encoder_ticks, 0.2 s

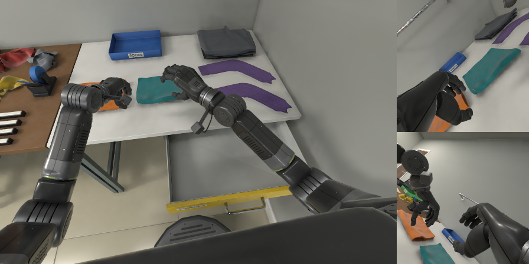R joints 22 21 -34 106 35 -20 -5, 529 -1 1013, 62 51 -60, 43 41 80, 41, tips 15 19 124, 21 75 125, 4 75 125, -12 75 122, -27 77 109. L joints 30 18 -20 94 22 -63 7, 590 169 922, 25 -7 -97, -93 25 -26, 42, tips 15 -18 125, 21 -75 125, 4 -75 125, -13 -76 122, -27 -78 109. Torso joints 354. Base. Head -10 56. Camera 65 -12 1434, 54 -10 -83, -18 -98 0
2303,2291,1663,3252,2447,1818,1986,41,15,19,124,21,75,125,4,75,125,-12,75,122,-27,77,109,2388,2257,1823,3115,2295,1328,2127,42,15,-18,125,21,-75,125,4,-75,125,-13,-76,122,-27,-78,109,354,0,0,2048,1933,2686

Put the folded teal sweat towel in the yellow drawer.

2319,2258,1673,3220,2293,1721,2121,41,15,18,124,21,76,125,4,75,125,-12,75,121,-27,77,109,2388,2257,1823,3114,2296,1328,2127,42,15,-19,125,21,-75,125,4,-75,125,-13,-76,122,-27,-77,110,354,0,0,2048,1933,2686
